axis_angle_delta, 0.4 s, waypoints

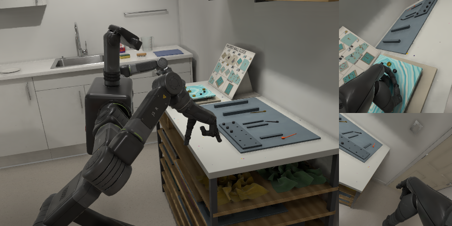R 339 -337 186, 0 0 -100, 100 0 0, 65, tips 15 -9 124, 15 99 126, 7 44 74, -10 40 66, -21 39 60. L 357 594 34, 0 0 -100, -93 38 0, 2, tips 19 -34 107, 20 -57 108, 7 -45 63, -10 -43 56, -22 -42 51. Base. Camera 181 -1267 645, 5 93 -36, 99 -9 -7

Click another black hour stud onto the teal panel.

right position: 0.0 0.0 0.0; gripper: 6.5; thumb: 0.0 0.0 0.0; index: 0.0 0.4 -0.1; middle: 0.0 0.0 -0.1; ring: 0.0 0.0 -0.1; little: 0.0 0.0 0.0
left position: 0.0 0.0 0.0; rotation: 0.48 -0.66 0.58 0.1; gripper: 0.3; thumb: 0.0 0.1 0.0; index: 0.0 -0.1 0.0; middle: 0.0 0.1 0.1; ring: 0.0 0.1 0.0; little: 0.0 0.0 0.0
base: 0.0 0.0 0.0
